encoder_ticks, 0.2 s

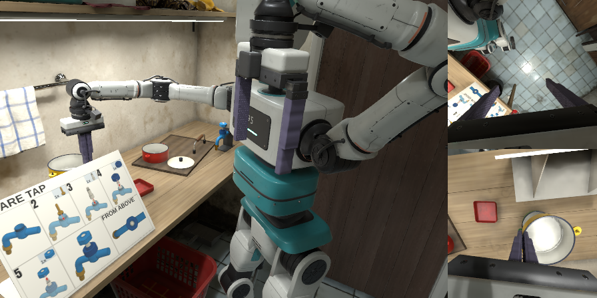R joints 89 46 -81 64 -95 96 -93, 573 -379 191, 1 -1 -100, 94 35 0, 4. L joints 2 138 31 97 -35 106 -151, 312 311 497, 0 0 -100, 0 100 0, 128. Torso joints 394. Base. Camera 584 714 707, -41 -81 -41, -90 43 5
3057,2567,1125,2774,968,3145,991,4,2070,3618,2406,3156,1649,3257,335,128,394,0,0,2048

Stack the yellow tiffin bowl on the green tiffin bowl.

3026,2571,1120,2780,961,3111,993,0,2071,3618,2406,3157,1649,3257,335,128,394,0,0,2048
